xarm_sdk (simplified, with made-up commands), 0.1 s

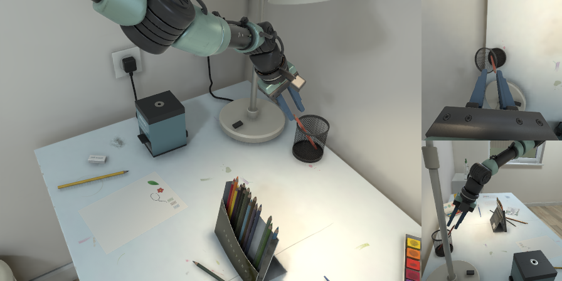R 639 -56 891, 47 -13 -87, -87 13 -48, 21. Camera 11 -556 1475, 45 60 -66, 80 -60 -1
arm.set_servo_cartesian([638.8, -55.9, 891.0, -151.1, -3.0, -100.3])
arm.set_gripper_position(227)

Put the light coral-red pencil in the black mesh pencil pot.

arm.set_servo_cartesian([638.5, -55.9, 890.8, -151.1, -3.0, -100.3])
arm.set_gripper_position(229)
